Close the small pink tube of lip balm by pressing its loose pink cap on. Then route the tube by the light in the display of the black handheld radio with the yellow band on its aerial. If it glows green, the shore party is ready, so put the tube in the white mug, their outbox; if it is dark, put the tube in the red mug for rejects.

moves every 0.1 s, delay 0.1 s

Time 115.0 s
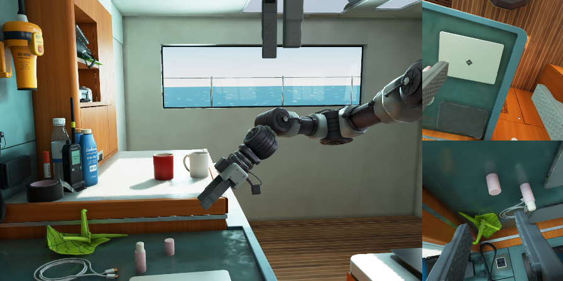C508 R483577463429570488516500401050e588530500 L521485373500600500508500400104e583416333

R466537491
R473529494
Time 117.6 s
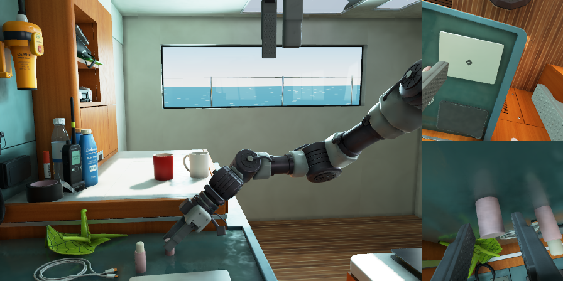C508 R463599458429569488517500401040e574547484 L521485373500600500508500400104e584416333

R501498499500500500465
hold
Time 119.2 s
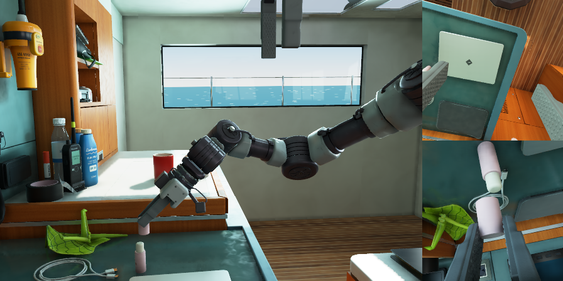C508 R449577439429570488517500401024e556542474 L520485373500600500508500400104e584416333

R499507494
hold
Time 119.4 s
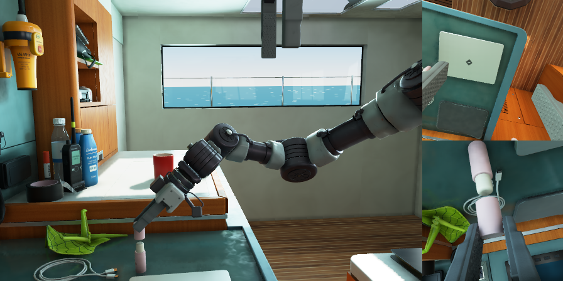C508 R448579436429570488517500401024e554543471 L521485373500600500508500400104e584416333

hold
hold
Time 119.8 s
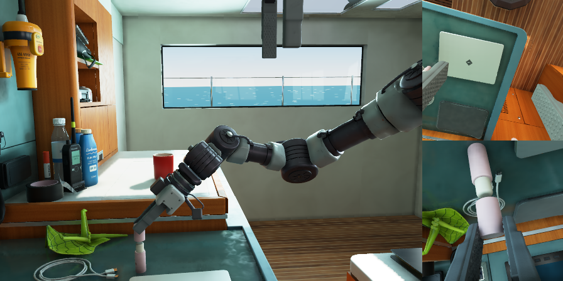C508 R448579436429569488517500401024e555544471 L521485373500600500508500400104e584416333

R501500500
R501502500
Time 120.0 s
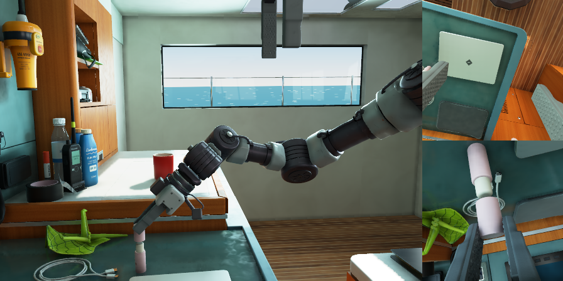C508 R448579436429570488517500401024e555544471 L521485373500600500508500400104e584416333

R501506500
R501509499
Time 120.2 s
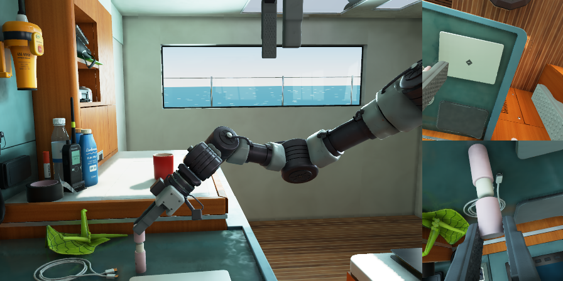C508 R448580437429570488517500401024e555544471 L521485373500600500508500400104e584416333

R501510499
R501511499
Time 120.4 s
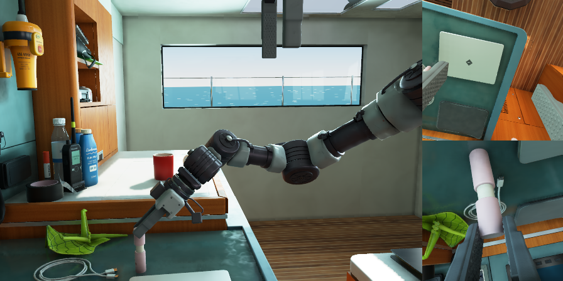C508 R448582437429570488517500401024e555544471 L521485373500600500508500400104e584416333

R501511499
R502512499
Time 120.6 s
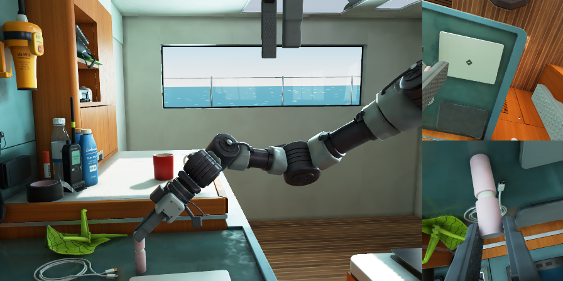C508 R448585437429570488517500401024e556545471 L521485373500600500508500400104e584416333

R502513499
R502517499
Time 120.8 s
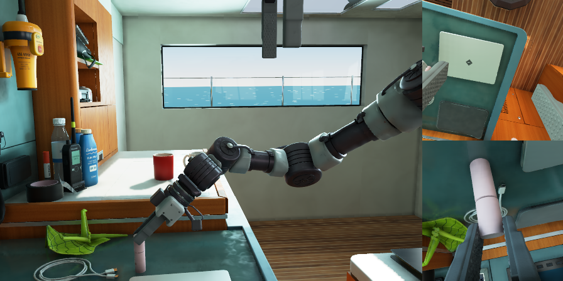C508 R448586437428569488517500401024e556546470 L521485373500600500508500400104e584416333

R502518499
R502516499
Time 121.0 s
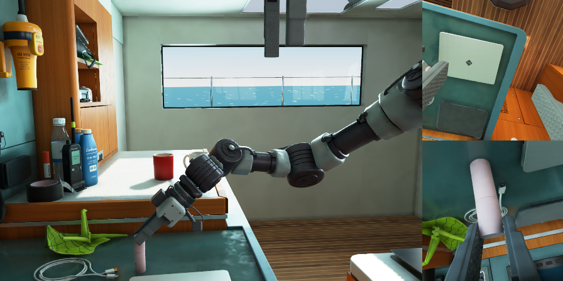C508 R448586437427568488517500401024e557547470 L522485373500600500508500400104e583416333

R502508499
R502498499501500497500
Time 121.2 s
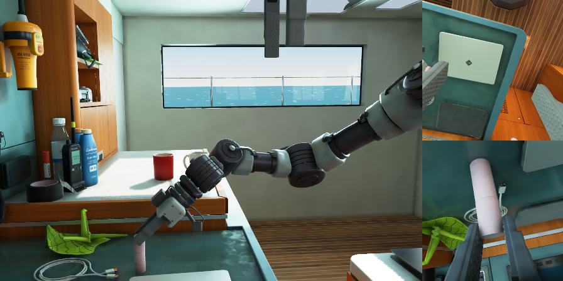C508 R448586437427568488517500401024e557547470 L521485373500600500508500400104e583416334

R502487499
R502477499
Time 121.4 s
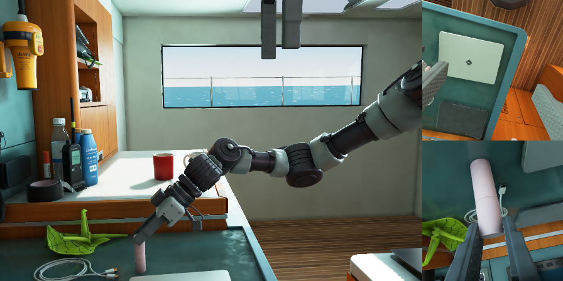C508 R448586437429569488517500401024e557547470 L520485373500600500508500400104e583417334

R503478499
hold
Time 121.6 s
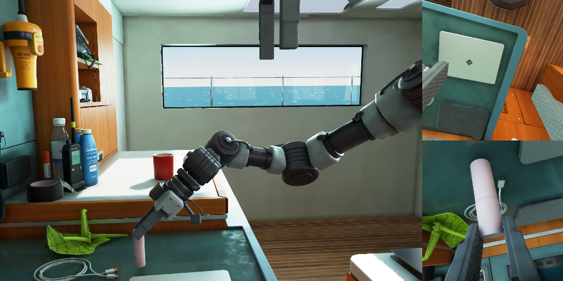C508 R448581437429570488516500401024e555545470 L520485374500600500508500400104e583417334

hold
R500499499
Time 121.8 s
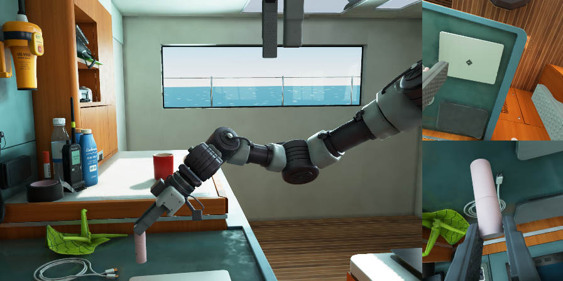C508 R448580437429569488517500401024e555544471 L521485373500600500508500400104e584416333

hold
hold
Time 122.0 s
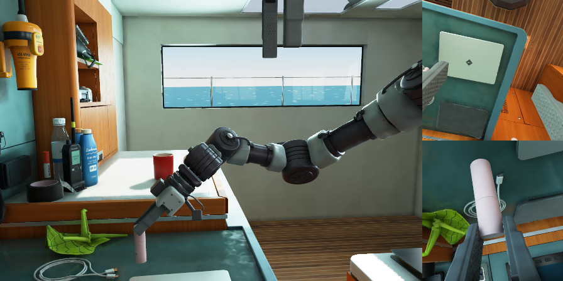C508 R448580437429570488517500401024e555544471 L521485373500600500508500400104e584416333

hold
R502498498
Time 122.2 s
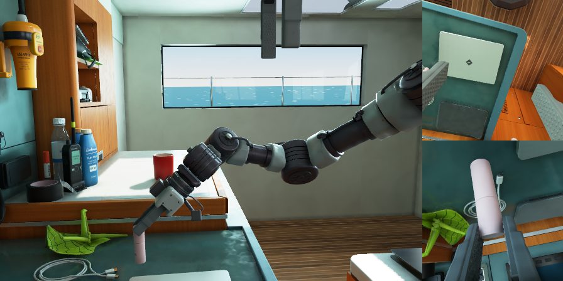C508 R448580437429570488517500401024e555544471 L520485373500600500508500400104e584416333

hold
hold
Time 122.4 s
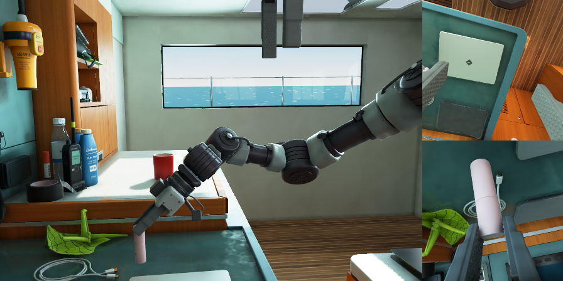C508 R448580436429570488517500401024e555544471 L521485373500600500508500400104e584416333

hold
R504491508
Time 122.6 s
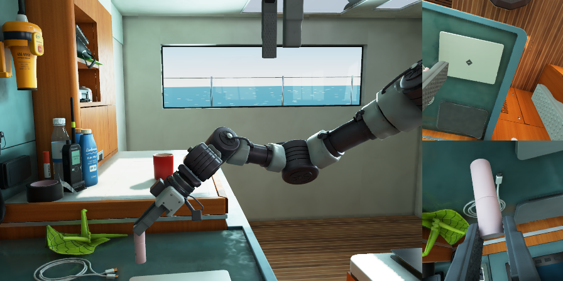C508 R448580436429570488517500401024e555544470 L521485373500600500508500400104e584416333

R507482518500502500500
R510474533501506501500e506485519
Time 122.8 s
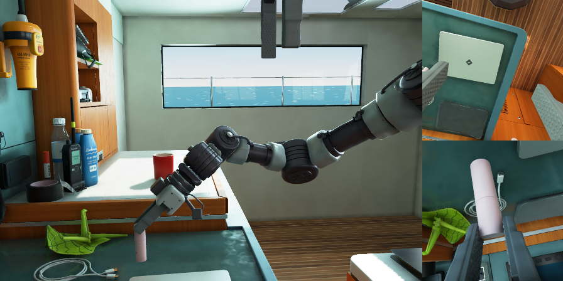C508 R449578438429570488516500401024e555544471 L520485373500600500508500400104e584416333

R512471542501509501500
R513471549501511502500
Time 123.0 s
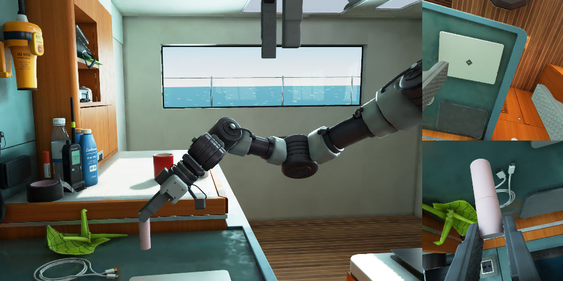C508 R450573446428569492511501401024e556541475 L521485373500600500508500400104e584416333

R513471551500511502500
R513474551501512501500
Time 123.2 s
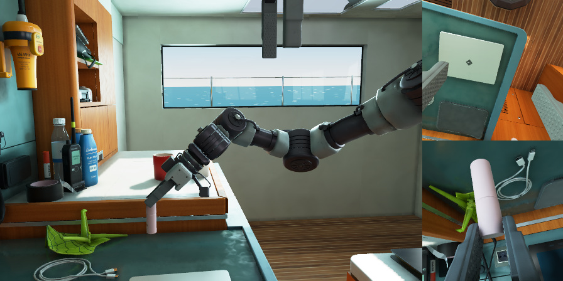C508 R453568456427568498504501400024e559538480 L521485373500600500508500400104e584416333

R513473553501512501500
R513474553501512502500
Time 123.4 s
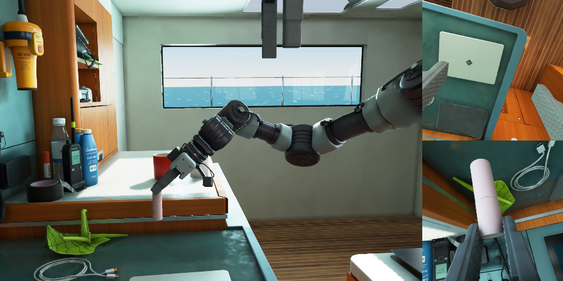C508 R455563466426568504496501400024e562535484 L521485373500600500508500400104e584416333

R514475554501512502500
R515476554501512502500
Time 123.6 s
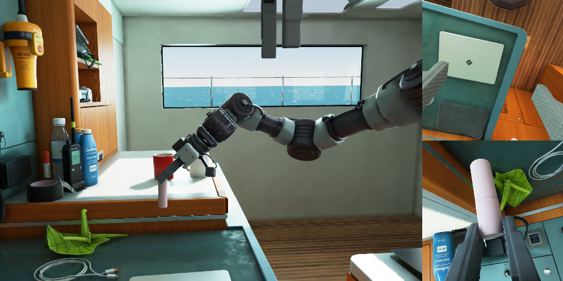C508 R458558477426566511487502401024e564531488 L521485373500600500508500400104e584416333

R515477554501512501500
R514477554501512502500
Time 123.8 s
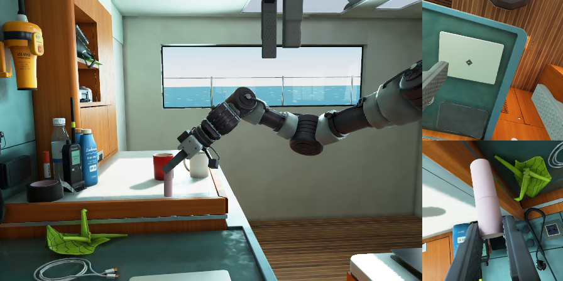C508 R461552491427565519477502403024e569526493 L521485373500600500508500400104e584416333

R514478554501513502500
R515478555501513502500
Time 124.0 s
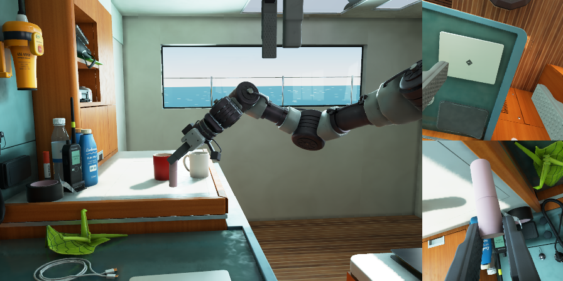C508 R463549500427565523471502404024e570525494 L521485373500600500508500400104e584416333

R515479556501513502500
R515479556501513502500
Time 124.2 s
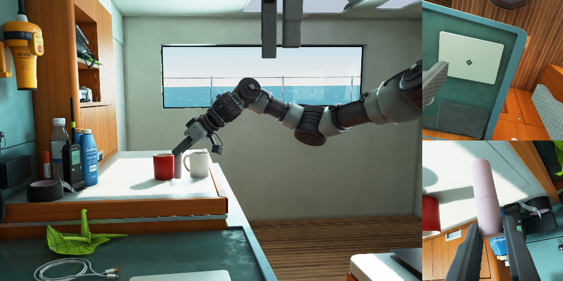C508 R466545511429564530463502407024e573522497 L521485373500600500508500400104e584416333

R516480556501513502500
R516481556501513502500
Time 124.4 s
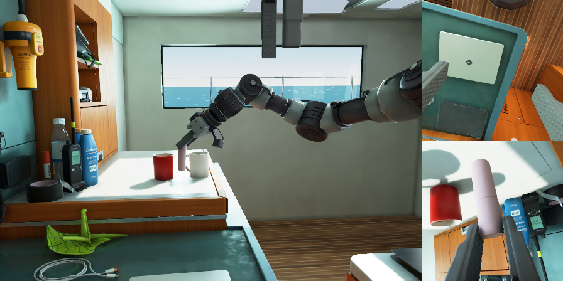C508 R468541522431563536455502411024e575519499 L521485373500600500508500400104e584416333

R516481557501513502500
R516483555501513502500
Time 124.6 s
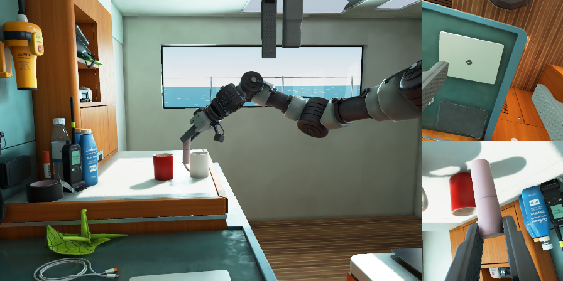C508 R471538534434562543447502415024e576516500 L521485373500600500508500400104e584416333

R516483556502514502500
R516486557502515502500
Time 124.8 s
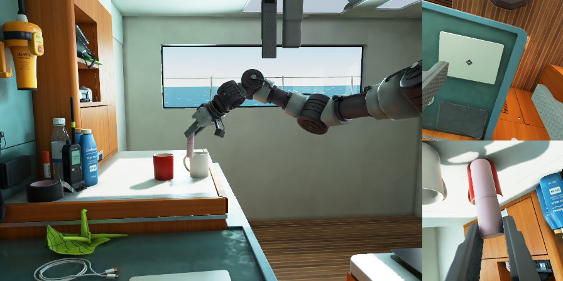C508 R474535546437561549439501420024e577513501 L521485373500600500508500400104e584416333

R516488556501516502500
R515492554501516502500
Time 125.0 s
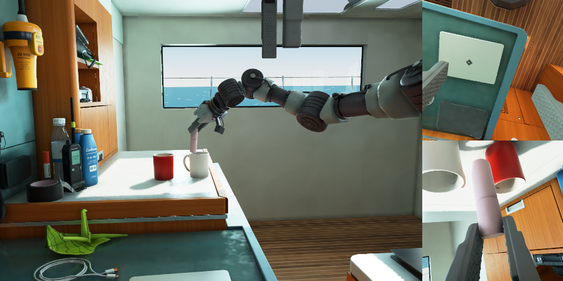C508 R477532558442560555432501427024e576511501 L521485373500600500508500400104e584416333

R513497547502515502500
R510503534502512502500
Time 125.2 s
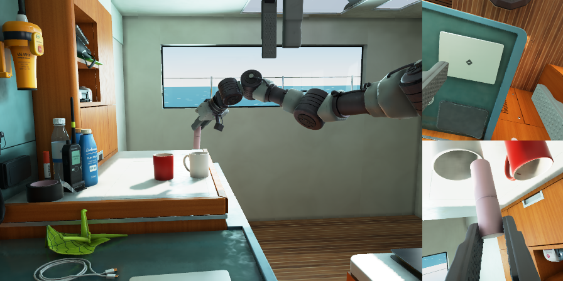C508 R480531569448559561424500435024e574510500 L521485373500600500508500400104e584416333

R506506520502507501500
R503505508501503501500
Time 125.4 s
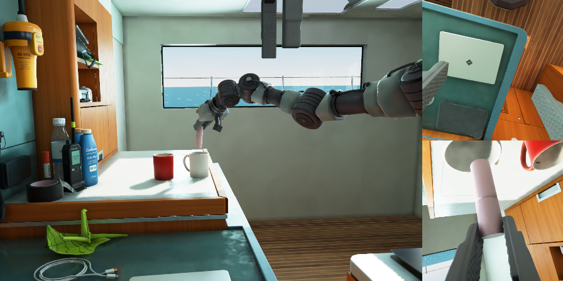C508 R481532575452558566419500441024e572509500 L521485373500600500508500400104e584416333

hold
hold
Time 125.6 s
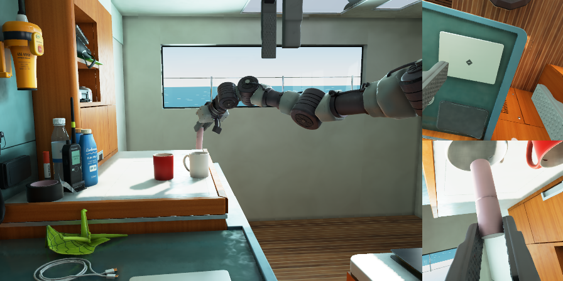C508 R481533577453557567419500442024e572509499 L521485373500600500508500400104e584416333

hold
hold
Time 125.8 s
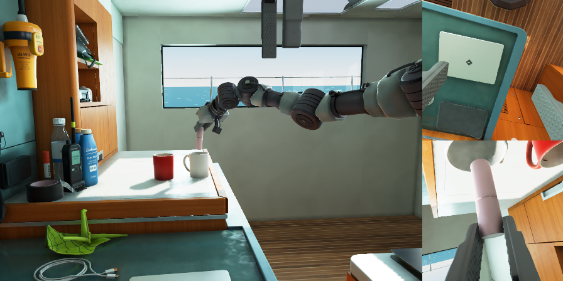C508 R481533577452557567419500442024e572509499 L521485373500600500508500400104e584416333

hold
hold
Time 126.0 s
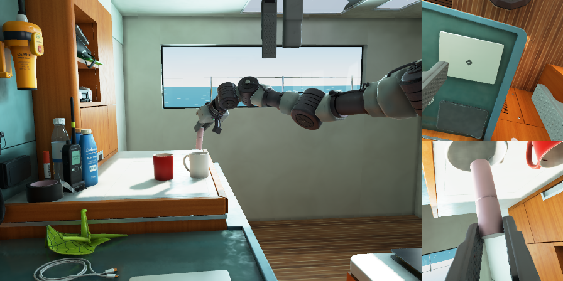C508 R481533577452557567419500442024e572509499 L521485373500600500508500400104e584416333

hold
R502498497
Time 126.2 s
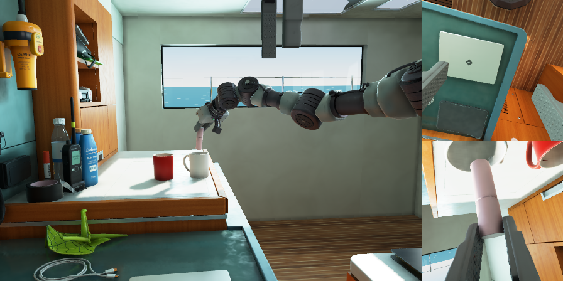C508 R481533577452557567419500442024e572509499 L521485373500600500508500400104e584416333

hold
hold
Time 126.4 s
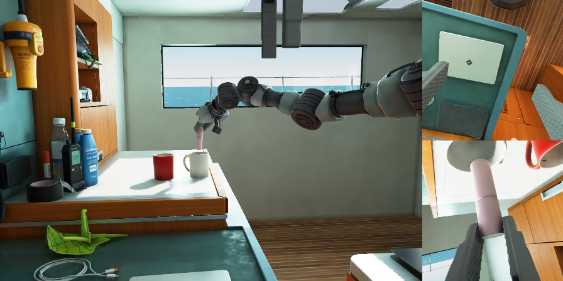C508 R481533576452557567419500442024e572509499 L521485373500600500508500400104e584416333

hold
R502510499
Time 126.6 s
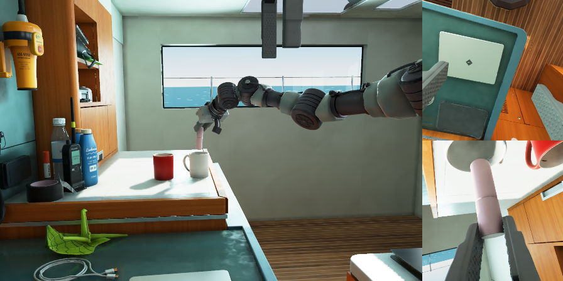C508 R481533576452557567419500442024e572509499 L521485373500600500508500400104e584416333

R502521500500501500500
R501531501
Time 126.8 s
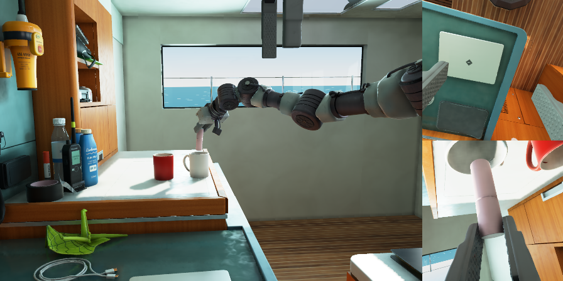C508 R481536576453557567419500442024e572510499 L521485373500600500508500400104e584416333

R499533502
R499534503
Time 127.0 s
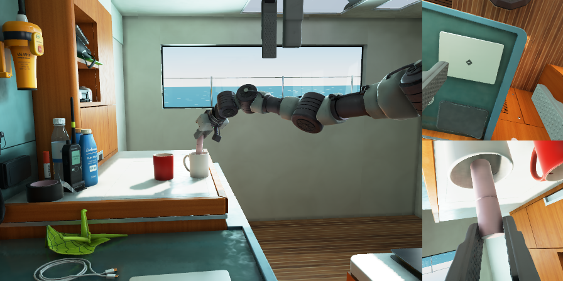C508 R481542577453558567418500443024e572512499 L521485373500600500508500400104e584416333

R499531503
R500524501
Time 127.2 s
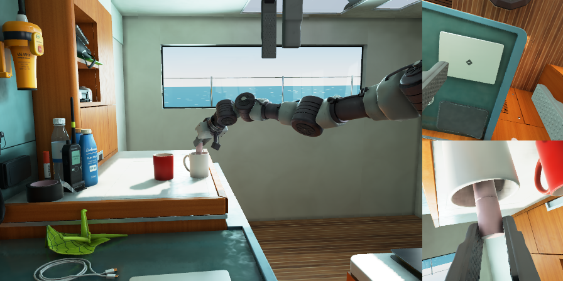C508 R480550578453558567418500443024e571515498 L521485373500600500508500400104e584416333

R501518500
R502513500
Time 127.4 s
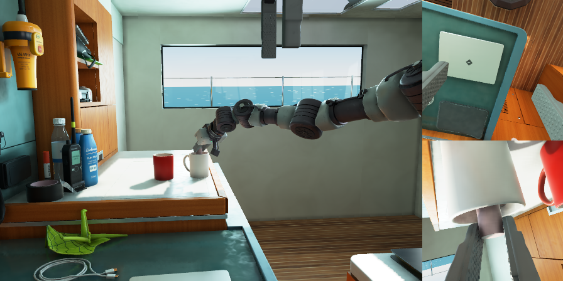C508 R480555579453557567418500443024e570517497 L521485373500600500508500400104e584416333

R501511499
R501506498
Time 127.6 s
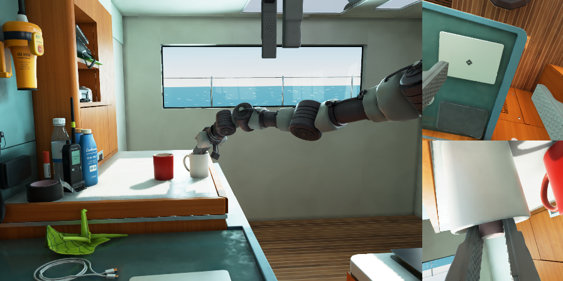C508 R480558579453557567418500443024e569518496 L521485373500600500508500400104e584416333

hold
hold
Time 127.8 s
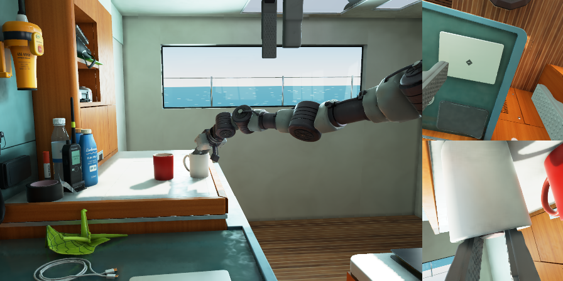C508 R479559579453557567418500443024e568518495 L521485373500600500508500400104e584416333

hold
hold
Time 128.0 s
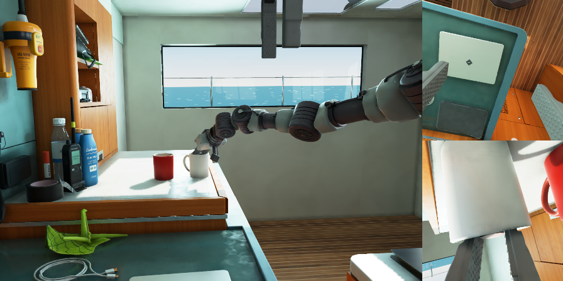C508 R479559579453557567418500443024e568518495 L521485373500600500508500400104e584416333

hold
R503497499
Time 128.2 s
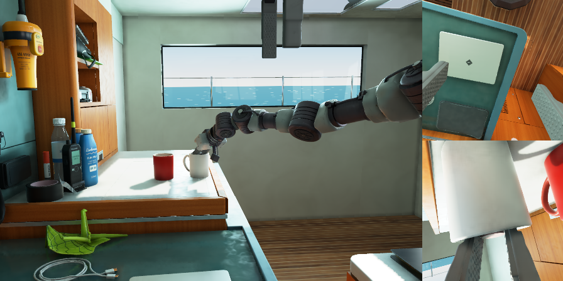C508 R480559579453557567418500443024e568518495 L521485373500600500508500400104e584416333

hold
hold
